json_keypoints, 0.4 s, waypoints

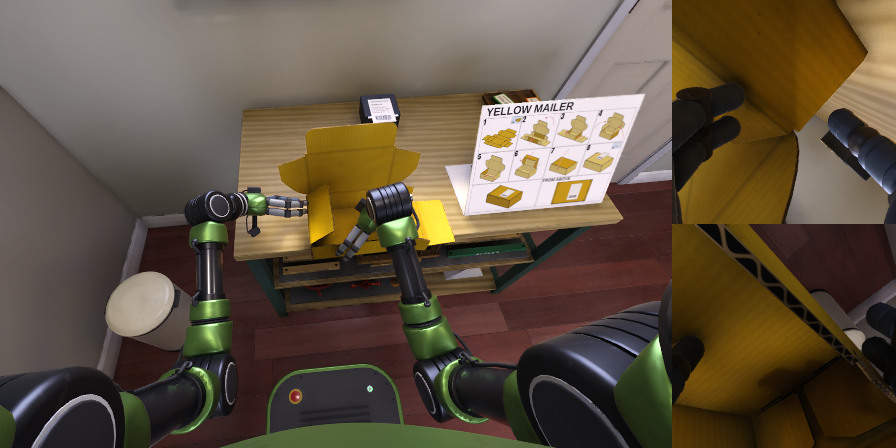R 479 -83 36, -6 41 -91, -82 49 28, 101, tips 0 -60 145, 12 58 146, -12 58 147. L 575 53 80, 14 -93 -34, 73 33 -60, 53, tips 0 37 145, 12 -32 146, -12 -35 146. Base. Head -5 59. Camera 98 -5 759, 51 -5 -86, -9 -100 0
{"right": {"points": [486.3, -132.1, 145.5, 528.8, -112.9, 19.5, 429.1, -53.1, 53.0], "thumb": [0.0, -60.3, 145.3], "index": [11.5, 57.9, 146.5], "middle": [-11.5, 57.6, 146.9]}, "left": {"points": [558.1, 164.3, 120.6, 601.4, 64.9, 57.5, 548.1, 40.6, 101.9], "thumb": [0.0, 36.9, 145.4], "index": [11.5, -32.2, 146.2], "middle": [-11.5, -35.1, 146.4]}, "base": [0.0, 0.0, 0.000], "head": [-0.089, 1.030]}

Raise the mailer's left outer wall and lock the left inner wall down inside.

{"right": {"points": [487.8, -132.5, 133.7, 518.1, -106.3, 8.8, 432.2, -54.9, 43.7], "thumb": [0.0, -51.2, 147.2], "index": [11.5, 58.3, 146.8], "middle": [-11.5, 58.0, 146.8]}, "left": {"points": [551.8, 153.9, 120.4, 577.8, 53.7, 49.1, 529.7, 31.5, 102.2], "thumb": [0.0, 36.6, 145.4], "index": [11.5, -35.0, 146.9], "middle": [-11.5, -34.7, 146.5]}, "base": [-0.1, -0.1, 0.000], "head": [-0.080, 1.029]}
